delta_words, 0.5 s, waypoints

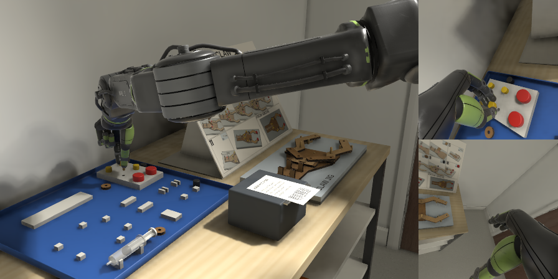R 532 88 1046, 0 100 0, -29 0 96, 96, tips 15 -12 123, 21 106 124, 4 106 125, -13 107 122, -28 104 102. L -193 395 981, -2 100 5, 31 5 -95, 6, tips 15 -36 124, 24 -58 125, 6 -57 125, -10 -43 56, -22 -42 51. Base. Camera 450, 0 33 94, 100 0 0

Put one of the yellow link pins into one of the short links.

R right 0 L right 4 up 21 close 6t500491497i499505498m500504498r500500500l500500500 B500500500
